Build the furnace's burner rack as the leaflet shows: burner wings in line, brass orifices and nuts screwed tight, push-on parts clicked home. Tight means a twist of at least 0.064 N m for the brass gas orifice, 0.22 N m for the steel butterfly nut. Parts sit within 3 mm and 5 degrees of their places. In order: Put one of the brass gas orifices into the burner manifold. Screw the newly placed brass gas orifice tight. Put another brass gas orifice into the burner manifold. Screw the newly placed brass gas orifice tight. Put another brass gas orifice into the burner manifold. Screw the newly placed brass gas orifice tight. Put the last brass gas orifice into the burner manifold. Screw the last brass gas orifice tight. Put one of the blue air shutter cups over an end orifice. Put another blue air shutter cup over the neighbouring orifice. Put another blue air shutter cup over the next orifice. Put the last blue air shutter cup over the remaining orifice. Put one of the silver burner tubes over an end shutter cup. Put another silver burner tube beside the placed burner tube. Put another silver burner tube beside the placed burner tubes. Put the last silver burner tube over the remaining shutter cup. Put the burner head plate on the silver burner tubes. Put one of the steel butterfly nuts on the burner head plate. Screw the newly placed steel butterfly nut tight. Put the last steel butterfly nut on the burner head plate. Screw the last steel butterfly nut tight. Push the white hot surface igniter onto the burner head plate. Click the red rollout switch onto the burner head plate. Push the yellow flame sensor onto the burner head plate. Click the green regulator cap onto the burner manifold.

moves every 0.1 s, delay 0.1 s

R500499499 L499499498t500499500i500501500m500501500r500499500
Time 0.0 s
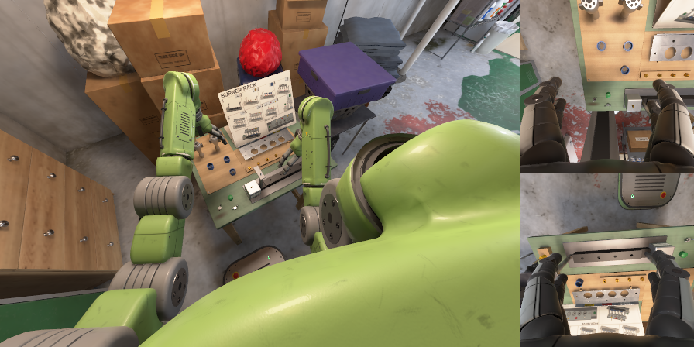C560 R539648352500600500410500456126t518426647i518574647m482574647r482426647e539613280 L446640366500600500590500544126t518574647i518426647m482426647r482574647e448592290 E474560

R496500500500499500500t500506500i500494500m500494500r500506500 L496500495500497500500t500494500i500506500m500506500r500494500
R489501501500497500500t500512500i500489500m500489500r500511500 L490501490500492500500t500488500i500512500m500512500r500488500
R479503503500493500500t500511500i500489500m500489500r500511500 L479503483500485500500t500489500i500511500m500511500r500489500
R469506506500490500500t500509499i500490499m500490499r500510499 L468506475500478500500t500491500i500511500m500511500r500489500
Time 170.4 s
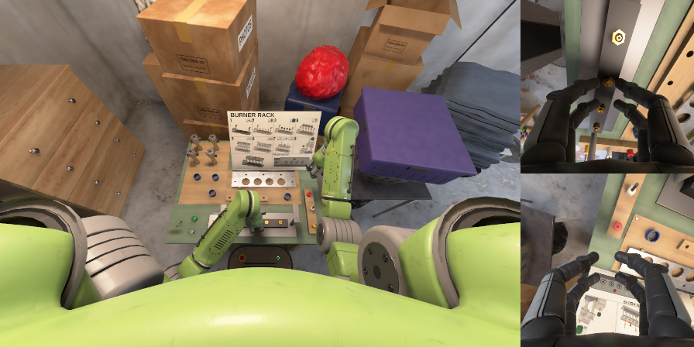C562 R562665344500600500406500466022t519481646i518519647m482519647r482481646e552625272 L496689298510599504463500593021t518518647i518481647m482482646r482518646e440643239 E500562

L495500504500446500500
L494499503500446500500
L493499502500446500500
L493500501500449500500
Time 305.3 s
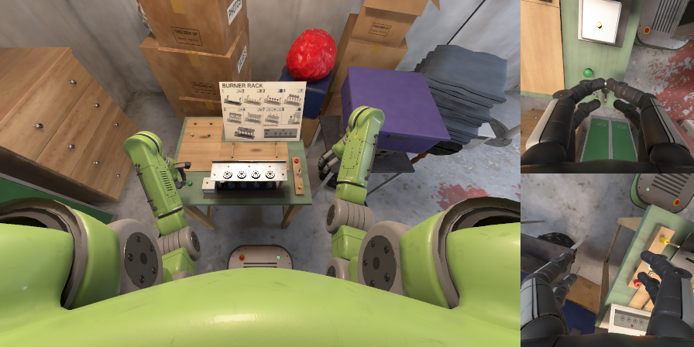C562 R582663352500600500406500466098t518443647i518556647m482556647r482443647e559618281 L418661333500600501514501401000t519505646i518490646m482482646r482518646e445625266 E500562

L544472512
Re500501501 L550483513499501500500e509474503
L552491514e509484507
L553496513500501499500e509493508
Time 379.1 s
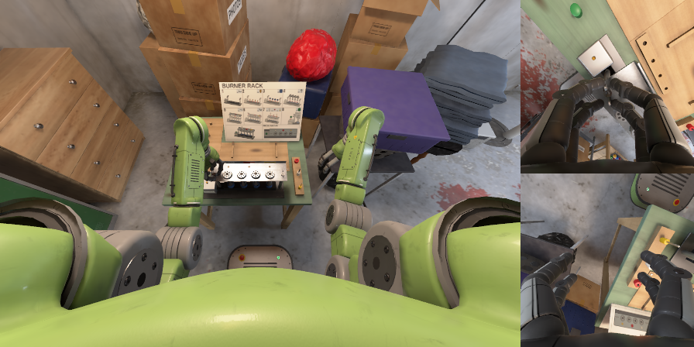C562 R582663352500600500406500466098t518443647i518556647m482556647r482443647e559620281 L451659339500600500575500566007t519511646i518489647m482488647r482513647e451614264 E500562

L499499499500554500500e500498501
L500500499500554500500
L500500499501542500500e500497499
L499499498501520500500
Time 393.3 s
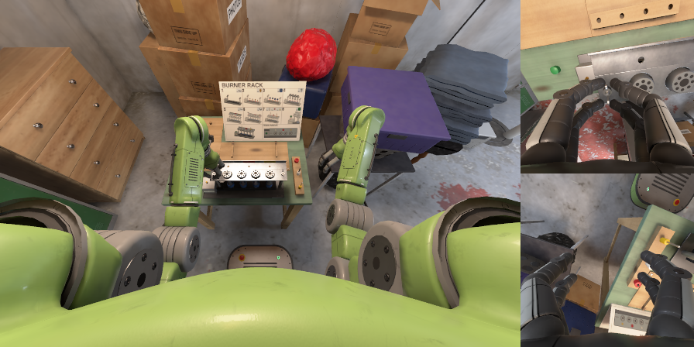C562 R582662352500600500406500466098t518443647i518556647m482556647r482443647e559618281 L452657340500600501598500482006t519511646i518489646m482488647r482511647e451609263 E500562

L500490499500478500500
L499496499500459500500i500499500r500501500
L499499499499450500500i500499501r500502501
L500500499499448499500
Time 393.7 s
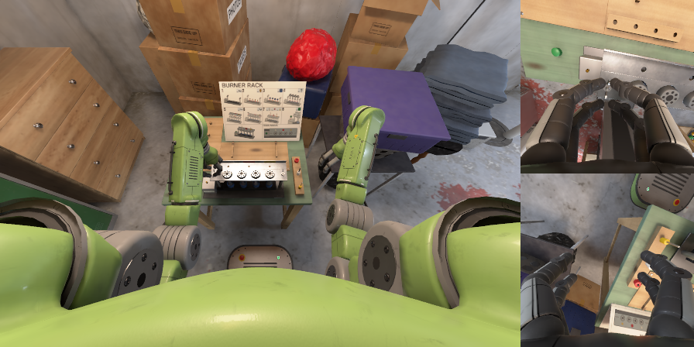C562 R582662353500600500406500466098t518443647i518556647m482556647r482443647e559618281 L452655340500600500594500534006t519511646i518489646m482488647r482510646e451611265 E500562

L500500499500449500500
L500500499500449500500
L500500499500449500500
L500499499500448500500e500503502
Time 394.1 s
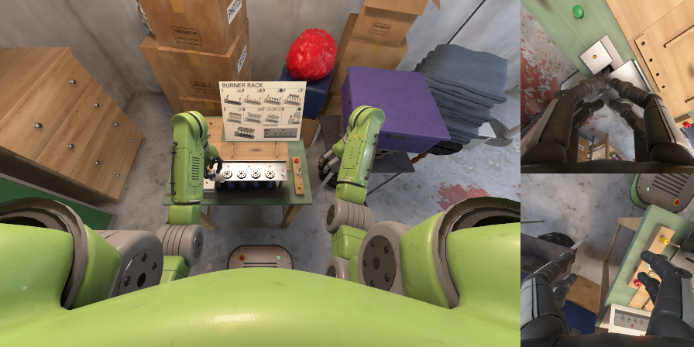C562 R582662352500600500406500466098t518443647i518556647m482556647r482443647e559618281 L452655340500600500543500590006t519511646i518489647m482488647r482511647e451616266 E500562

L500499499500449500500e500498501
L499500499500449500500e500498501
L500500499500448499500
L500499499500448499500e500502502
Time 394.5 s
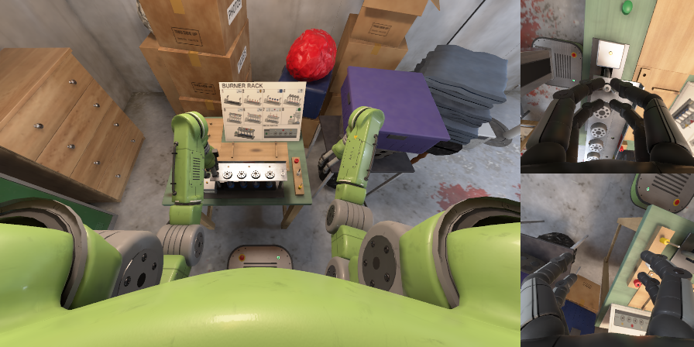C562 R582663352500600500406500465098t518443647i518556647m482556647r482443647e559619281 L452655340500600500466500594006t519511646i518489647m482488647r482511647e451617266 E500562

L499500499500449500500e500498501
L499500499500449500500e500498501
L500500499500449500500e500499502
L500501499500450500500
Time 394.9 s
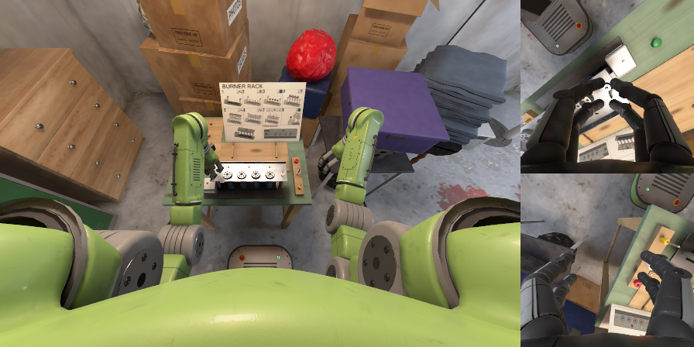C562 R582664352500600500406500465098t518443647i518556647m482556647r482443647e559619281 L452656340500600501410500543006t519511646i518489647m482488647r482511647e451617266 E500562

Re500501501 L500508499500462500500e500505500
L500514499500480500500e500506499
Re500503501 L500511499500511499500e500500497
L500504499500540499500
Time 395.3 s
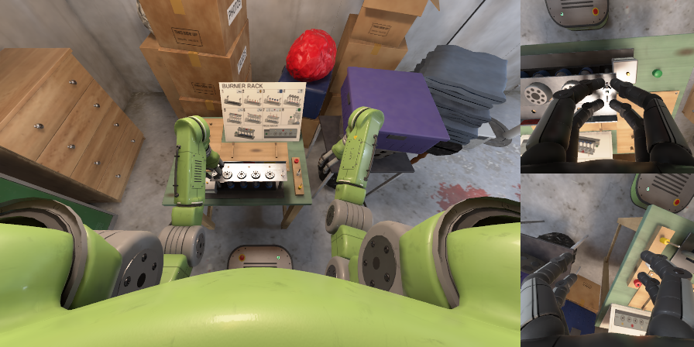C562 R582663352500600500406500466098t518443647i518556647m482556647r482443647e559620281 L452660340500600500402500518007t519511646i518489647m482488647r482511647e451619265 E500562

L499500498500552500500
L499500498501554500500
L500499499501554500500r500499499e500498499
L500499499501554501500i500502499
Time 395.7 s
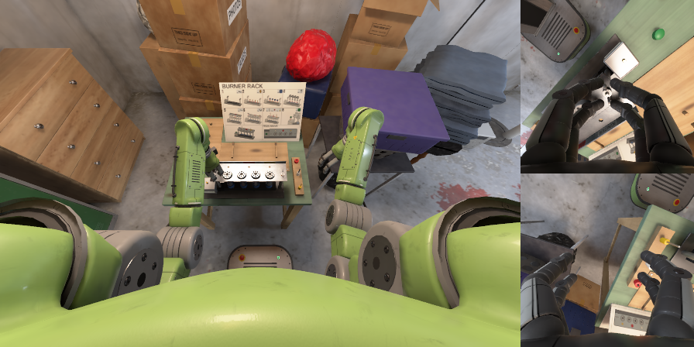C562 R582663353500600500406500465098t518443647i518556647m482556647r482443647e559620281 L452660340500600500445500583008t519511646i518487647m482488647r482513647e451615264 E500562

L499499499500554500500r500498499e500499501
L499499499500554500500r500497499e500500502
L500499499501554500500i500503499e500500501
L500500499501554500500i500504498e500500500
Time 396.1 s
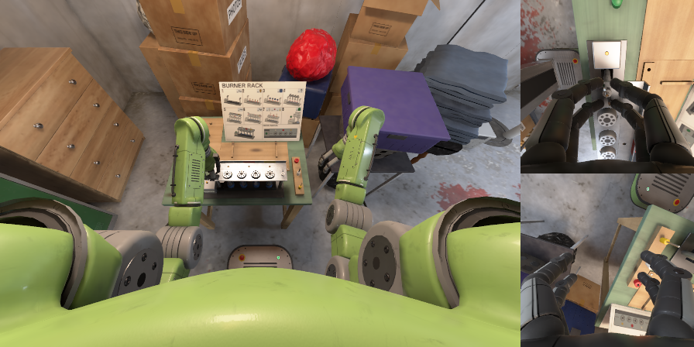C562 R582663352500600500406500465098t518443647i518556647m482556647r482443647e559620281 L452660340500600500523500597009t519511646i518487647m482488647r482513647e451615264 E500562

L500500499500554500500r500496499e500501501
L499499499500554500500i500504498e500501502
Re500496500 L500499499500554500500e500502501
L500499499501554500500i500504499
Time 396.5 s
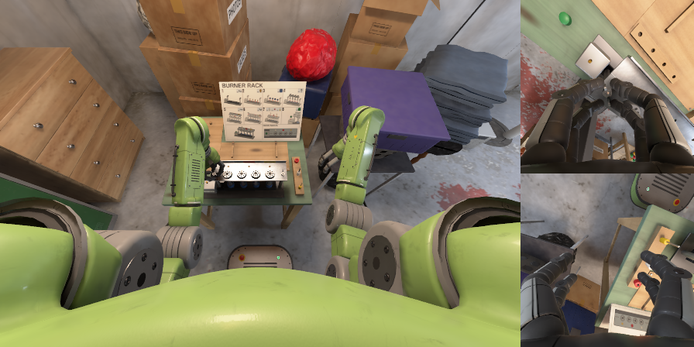C562 R582663352500600500406500466098t518443647i518556647m482556647r482443647e559619281 L452660340500600500587500549007t519511646i518488646m482488647r482512647e451615265 E500562

L499499499501554500500r500496498e500497499
L499500499500550500500
L500499499500531500500
L500499499500511500500
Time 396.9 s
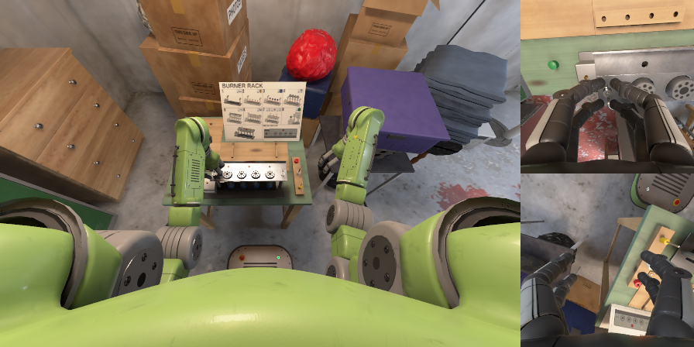C562 R582663352500600500406500466098t518443647i518556647m482556647r482443647e559619281 L452660340500600500599500484006t519511646i518489646m482488647r482511646e451613264 E500562

hold
hold
Li500502499r500498499
L500497499
L500490499i500501499e500500502
